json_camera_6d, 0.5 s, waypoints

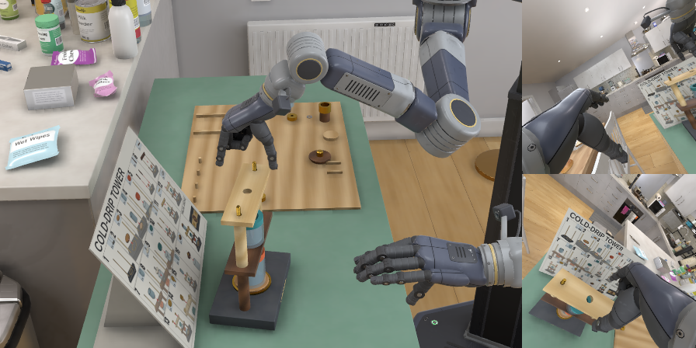R -29 -23 1331, 4 83 56, -98 -7 17, 60, tips 15 -5 124, 15 96 126, 6 43 74, -10 40 66, -22 39 60. L 190 160 1076, -69 53 49, 72 53 45, 96, tips 15 12 123, 21 -106 124, 4 -106 125, -13 -107 122, -28 -104 102. Base. Camera 1013, -3 -84 -54
{"right": {"position": [-0.029, -0.023, 1.331], "rotation": [-0.182, 0.555, -0.811, -0.983, -0.070, 0.172], "gripper": 0.060, "thumb": [0.015, -0.005, 0.124], "index": [0.015, 0.096, 0.126], "middle": [0.006, 0.043, 0.074], "ring": [-0.010, 0.040, 0.066], "little": [-0.022, 0.039, 0.060]}, "left": {"position": [0.190, 0.160, 1.076], "rotation": [0.018, -0.662, 0.749, 0.724, 0.525, 0.447], "gripper": 0.096, "thumb": [0.015, 0.012, 0.123], "index": [0.021, -0.106, 0.124], "middle": [0.004, -0.106, 0.125], "ring": [-0.013, -0.107, 0.122], "little": [-0.028, -0.104, 0.102]}, "base": [0.000, 0.000, 0.000]}

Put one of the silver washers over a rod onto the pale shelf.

{"right": {"position": [-0.019, -0.048, 1.443], "rotation": [-0.176, 0.555, -0.813, -0.984, -0.068, 0.167], "gripper": 0.028, "thumb": [0.016, 0.018, 0.106], "index": [0.016, 0.077, 0.107], "middle": [0.006, 0.043, 0.075], "ring": [-0.010, 0.040, 0.066], "little": [-0.021, 0.040, 0.059]}, "left": {"position": [0.190, 0.160, 1.076], "rotation": [0.018, -0.662, 0.749, 0.724, 0.525, 0.447], "gripper": 0.096, "thumb": [0.015, 0.012, 0.123], "index": [0.021, -0.106, 0.124], "middle": [0.004, -0.106, 0.125], "ring": [-0.013, -0.107, 0.122], "little": [-0.028, -0.104, 0.102]}, "base": [0.000, 0.000, 0.000]}
